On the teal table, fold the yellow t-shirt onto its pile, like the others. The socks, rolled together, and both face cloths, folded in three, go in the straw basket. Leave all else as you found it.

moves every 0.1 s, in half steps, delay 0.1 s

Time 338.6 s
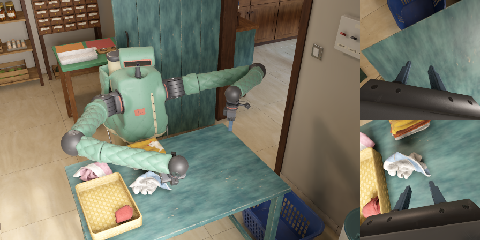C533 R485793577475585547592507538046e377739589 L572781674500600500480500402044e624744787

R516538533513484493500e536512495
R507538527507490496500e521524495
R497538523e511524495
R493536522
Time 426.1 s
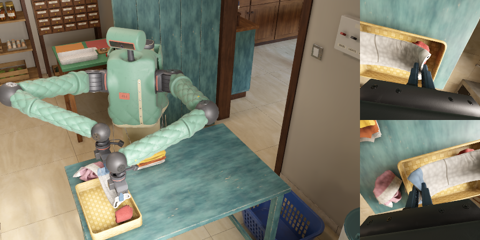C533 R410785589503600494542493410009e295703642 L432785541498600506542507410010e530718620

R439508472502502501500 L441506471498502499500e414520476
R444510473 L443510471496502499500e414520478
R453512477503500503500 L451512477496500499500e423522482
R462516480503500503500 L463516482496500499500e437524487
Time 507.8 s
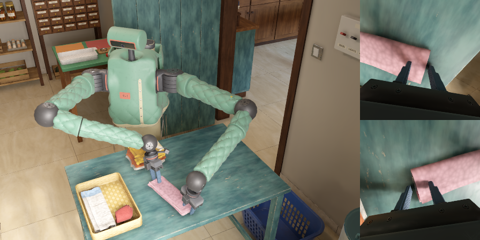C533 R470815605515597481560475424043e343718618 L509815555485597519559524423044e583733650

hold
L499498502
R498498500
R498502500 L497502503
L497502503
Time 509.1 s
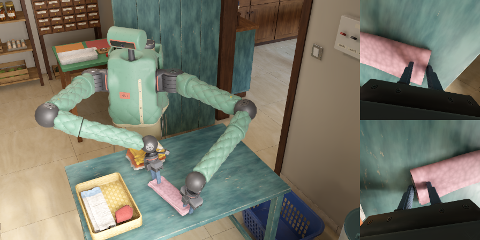C533 R470816604515597481560476423034e343718618 L508816555485597519559524423034e583733649

R501500498498500500493 L494500508500500500496
R501500498 L494500508
R501500498500500500496 L496500507500500500494
R501500498 L496500507
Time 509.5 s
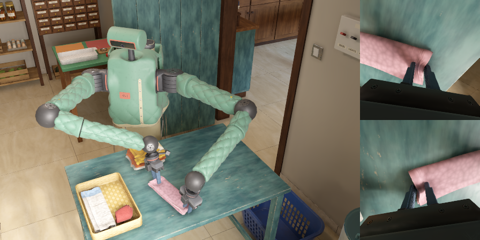C533 R471816603515597481560476424024e344719618 L508816556485597519559524423024e584733650

R501500498500500500494 L496502507500500500496
L496502507
R502502500500500500494 L495502505500500500495
R501502498 L496502507
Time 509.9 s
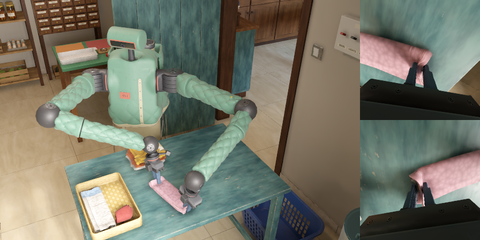C533 R471816602515597481560475423015e345719618 L507816557485597519559524423013e584734650

R501502498 L496502507500500498495
R501502498 L496502507
R503500497500500500493 L495502505
R503500497 L496502507
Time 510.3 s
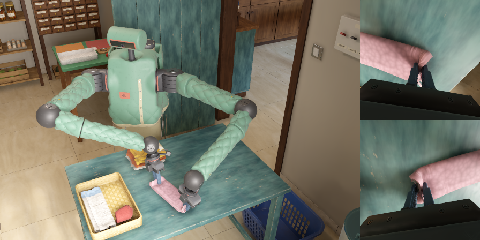C533 R472816602515597481560476423013e345719617 L506816558486597519559524423011e584733650

R501502498500500500493 L494502508500500500495
R500502500500500500493
R500500500500500500493 L497502505500500500495
L497500505500500500495
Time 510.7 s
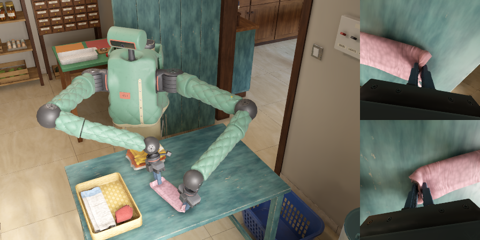C533 R472816601515597481560476423013e345719617 L506816558485597519559524423009e584733650

hold
R499502502500500500494 L497502505
R499502502500500500494
R499502502500500500494
hold
L499502502
hold
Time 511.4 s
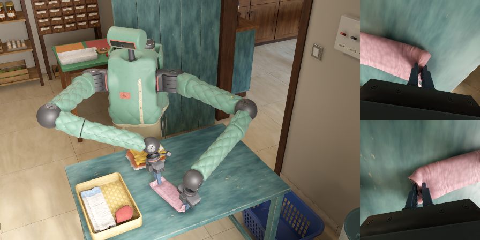C533 R472816601515597481559475423011e345719617 L506816558485597519559524423009e584733650

hold
R499494502 L497494503
R500484502502500501500 L497484503498500499500
R499474502503500503500 L495472503497500497500
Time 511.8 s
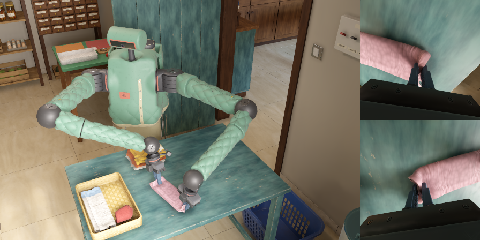C533 R472815601515597481560476423011e345719617 L506815558485597519559524423008e584733650

R497464503503500503500 L495464503495500497500
R494454501505500503500 L492454502495500497500
R492450500507500504500 L490448500495500495500
R487446499505500505500 L485444498495500495500e485478487
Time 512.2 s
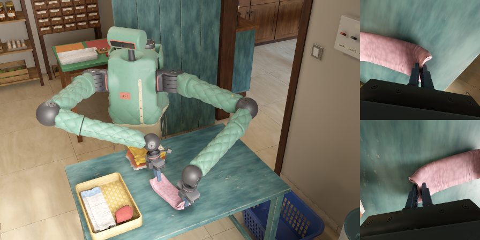C533 R472809601513598483560479423010e345715618 L505810558487598516560520422007e585731651

R483442496505500505500 L480442495495500495500e482476486
R473438492505502505500 L469438493495502495500e474476480
R465442490507504504500 L460440489495504495500e467476473
R457442486505506503500 L449442484495504495500
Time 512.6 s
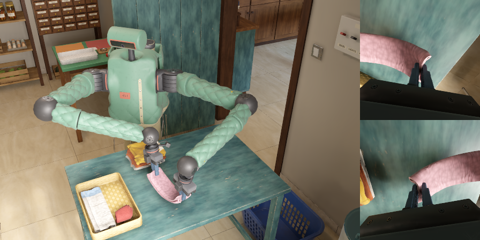C533 R468797599509599488560485421010e340708621 L500797557491599512559515421007e581723649

R453450487505506503500 L444450481495504497500
R452466487505506503500 L440464482495506497500
R452476487503504503500e469496510 L442476481495506497500
R449486486502506501500e467500510 L440486484496506499500
